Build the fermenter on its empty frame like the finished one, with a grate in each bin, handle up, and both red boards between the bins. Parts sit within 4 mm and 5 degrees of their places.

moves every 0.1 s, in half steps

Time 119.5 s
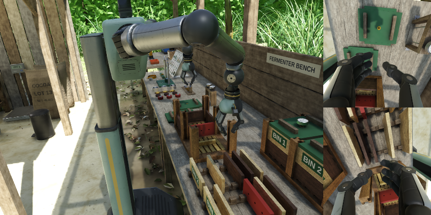C522 R564618467494600501400494503021t500480645i523518647m500519647r477519647e527512417 L542617651500600500599500516024t500522645i523480647m500480647r477480647e483517683

R505592460500480498500e501562496
R504582467500480498500e502558500
R500562478498484498500e500544502
R498538490500490498500 Le504500499
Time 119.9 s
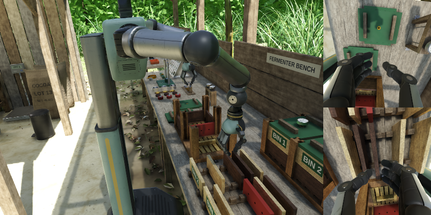C522 R566637459494600500401494488021t500480645i523518647m500519647r477519647e527524416 L542617651499600500599500516024t500522645i523480647m500480647r477480647e483517683

R497518496
R498506498
hold
hold
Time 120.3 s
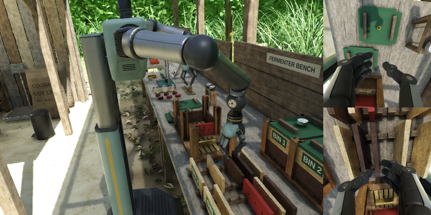C522 R566641458495600499401495485021t500480645i523518647m500519647r477519647e527526416 L542617651499600500599500516024t500522645i523480647m500480647r477480647e483517683

hold
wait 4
R500510500
R500522498
R498526498500500502500
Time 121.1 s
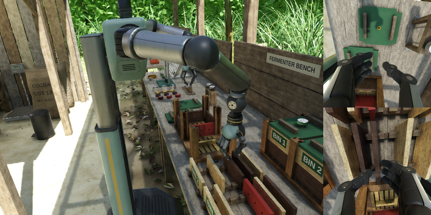C522 R566643458495600499401495485021t500480645i523518647m500519647r477519647e528527417 L542617651499600500599500516024t500522645i523480647m500480647r477480647e483517683

R496526499
R498524498
R498518500t500501501i500498500m500497500r500497500e508504509
R498510498t500504501i500495500m500494500r500494500
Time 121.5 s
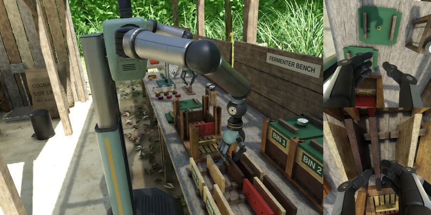C522 R566648458494600500401494486021t500480645i523518647m500519647r477519647e529530418 L542617651499600500599500516024t500522645i523480647m500480647r477480647e483517683

R498504498t500504500
R498502500t500506500i500495500m500494500r500494500
R498500500t500506500i500495500m500494500r500494500
Rt500501500i500495500m500494500r500494500
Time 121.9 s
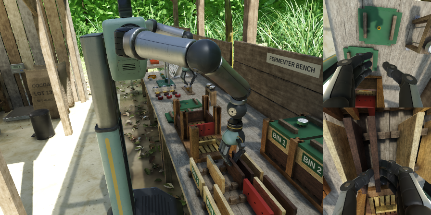C522 R566649458494600499401494486011t500484645i523513647m500512647r477513647e530530419 L542617651499600500599501516024t500522645i523480647m500480647r477480647e483517683

Ri500497499m500499499r500499499
Rt500513494i500494497m500493496r500493496
Rt500526487i500490495m500488494r500488494
Rt500534480i500485493m500483492r500483492
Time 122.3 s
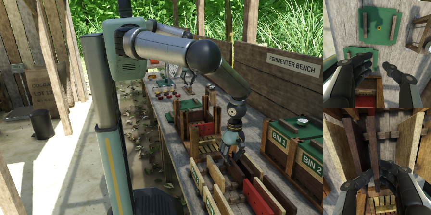C522 R566649458494600500401494486009t500484645i523511646m500511647r477511646e530530419 L542617651499600500599501516024t500522645i523480647m500480647r477480647e483517683

Rt500532481
Rt500531482m500483492
Ri500484493
hold
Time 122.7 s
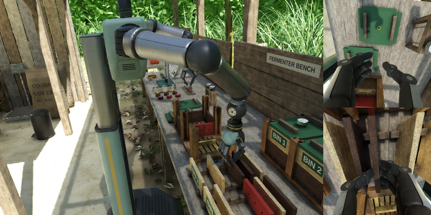C522 R566649458494600499401494485007t500486644i523511646m500511647r477511646e530530419 L542617651499600500599500516024t500522645i523480647m500480647r477480647e483517683

R500494500
R500478500
R500458498
R498430500
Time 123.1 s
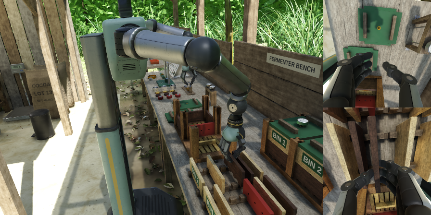C522 R566643458494600499401494485007t500486644i523511646m500511647r477511646e529528418 L542617651499600500599501516024t500522645i523480647m500480647r477480647e483517683

R498406502
R499394506
R498390511e488450490
R499390516e493450497
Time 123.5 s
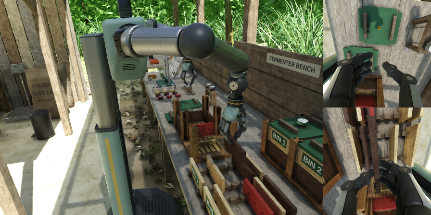C522 R566620460495600500401495485007t500486644i523511646m500511647r477511646e524518413 L542617651499600500599501516024t500522645i523480647m500480647r477480647e483517683

R500392522e498450502
R501396530498500500500e509434519
R503404542e518422531
R505428564498500500500e533436547
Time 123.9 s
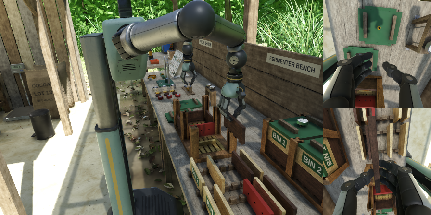C522 R567599468495600499401495485007t500486644i523511646m500511647r477511646e525504416 L542617651499600500599501516024t500522645i523480647m500480647r477480647e483517683

R505452586496500501500e548444567
R508476600496500501500e560454585
R509490606496500499500e561470593
R507498608e557486593
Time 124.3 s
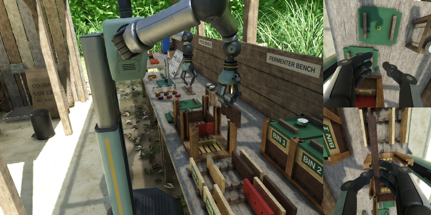C522 R569595490495600496401494485007t500486644i523511646m500511647r477511646e537494433 L542617651499600500599501516024t500522645i523480647m500480647r477480647e483517683

R507498608498500498500
R507496608498500498500
R507496606498500498500
R506500601498500498500e533500604
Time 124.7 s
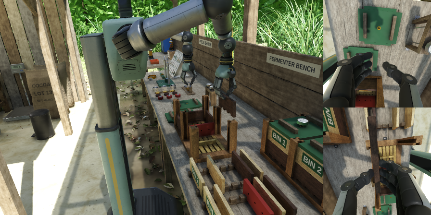C522 R571594514495600493401494486007t500486644i523511646m500511647r477511646e547494454 L542617651499600500599501516024t500522645i523480647m500480647r477480647e483517683

R506506588498500498500e520486602
R502516559e511492575
R501520528
R499516506
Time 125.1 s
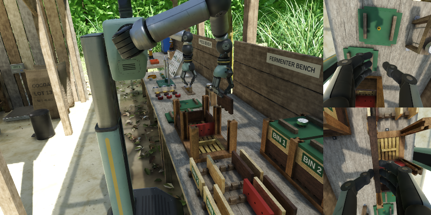C522 R572598526496600492401495486007t500486644i523511646m500511647r477511646e550493469 L542617652499600500599501516024t500522645i523480647m500480647r477480647e483517683

R500506498
hold
hold
hold
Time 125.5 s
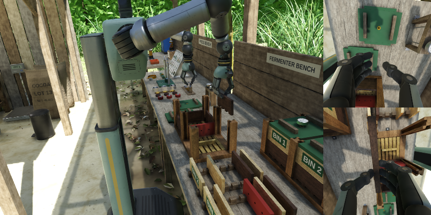C522 R572599526496600493401495486007t500486644i523511646m500511647r477511646e551494470 L542617651499600500599500516024t500522645i523480647m500480647r477480647e483517683

R496512501498498500500
R496526501496498503500
R498526500
R498520500
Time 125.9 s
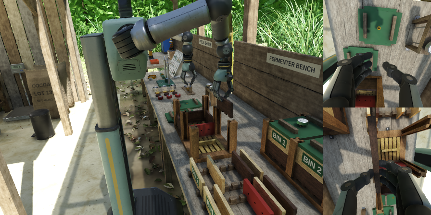C522 R572603527494599491401493485007t500486644i523511646m500511647r477511646e552496472 L542617652499600500599501516024t500522645i523480647m500480647r477480647e483517683

R497522505
R495524507
R496522501504500499500
R497520494508500501500
